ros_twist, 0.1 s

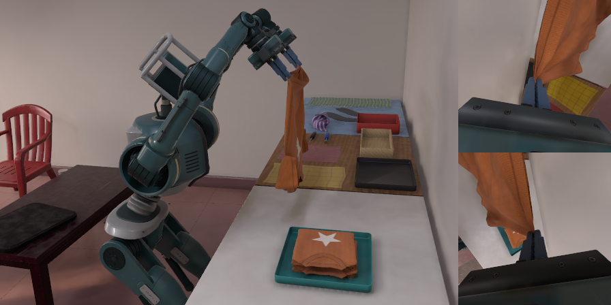R 418 51 512, 64 0 -76, 76 0 64, 3. L 418 305 512, 65 -1 -76, -76 0 -65, 3. Base. Camera 668 -1529 781, -26 92 -31, 97 26 -3

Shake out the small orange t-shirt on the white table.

right_twist: {linear: {x: 0.000, y: 0.000, z: 0.000}, angular: {x: 0.00, y: 0.00, z: 0.00}}
right_gripper: {position: 0.002}
left_twist: {linear: {x: 0.000, y: 0.000, z: 0.000}, angular: {x: 0.00, y: 0.00, z: 0.00}}
left_gripper: {position: 0.001}
cmd_vel: {linear: {x: 0.000, y: 0.000}, angular: {z: 0.00}}
